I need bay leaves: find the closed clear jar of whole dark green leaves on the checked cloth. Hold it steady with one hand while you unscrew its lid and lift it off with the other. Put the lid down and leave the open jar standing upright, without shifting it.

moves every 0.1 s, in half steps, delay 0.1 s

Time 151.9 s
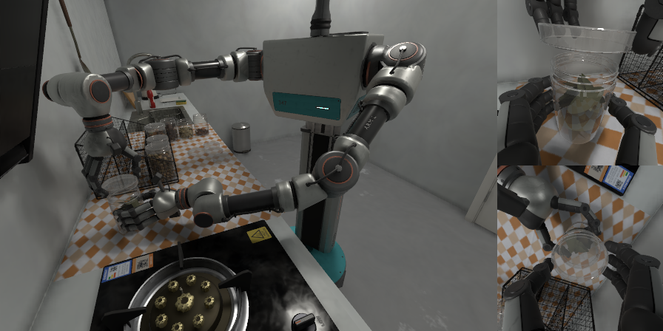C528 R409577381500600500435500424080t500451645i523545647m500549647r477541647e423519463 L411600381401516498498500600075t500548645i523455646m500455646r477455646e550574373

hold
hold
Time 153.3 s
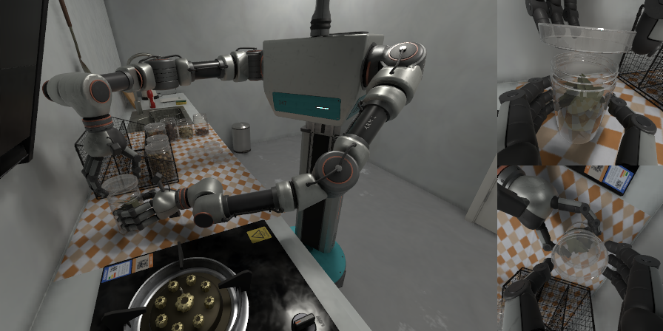C528 R409577381500600500435500424080t500451645i523545647m500549647r477541647e423519463 L411600381401516498498500600075t500548645i523455646m500455646r477455646e550574373

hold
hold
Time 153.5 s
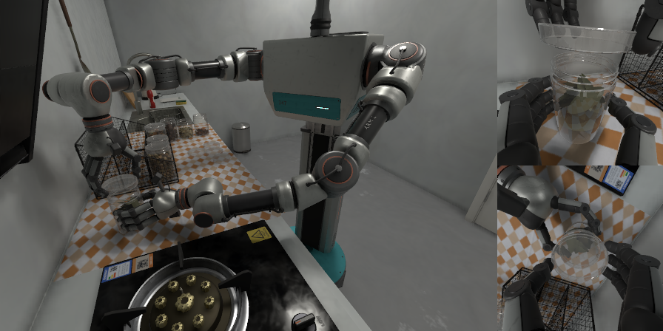C528 R409577381500600500435500424080t500451645i523545647m500549647r477541647e423519463 L411600381401516498498500600075t500548645i523455646m500455646r477455646e550574373

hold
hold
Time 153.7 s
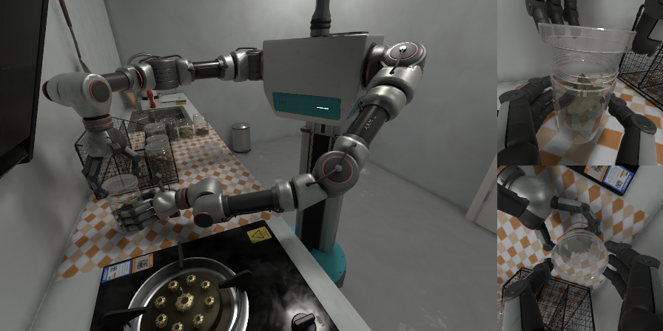C528 R409577381500600500435500424080t500451645i523545647m500549647r477541647e423519463 L411600381401516498498500600075t500548645i523455646m500455646r477455646e550574373

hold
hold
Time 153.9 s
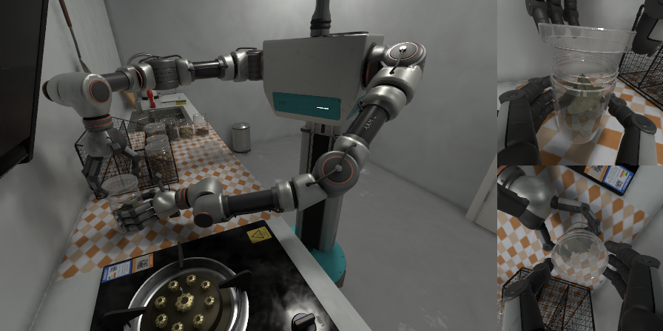C528 R409577381500600500435500424080t500451645i523545647m500549647r477541647e423519463 L411600381401516498498500600075t500548645i523455646m500455646r477455646e550574373

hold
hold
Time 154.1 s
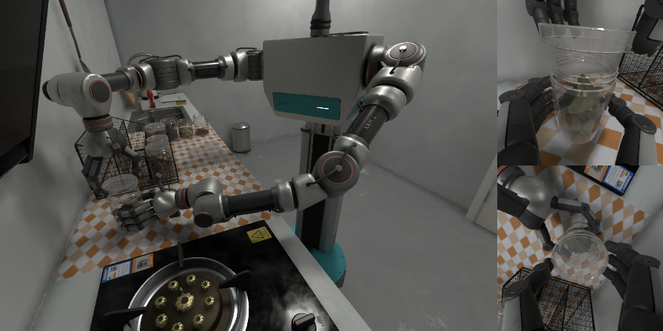C528 R409577381500600500435500424080t500451645i523545647m500549647r477541647e423519463 L411600381401516498498500600075t500548645i523455646m500455646r477455646e550574373

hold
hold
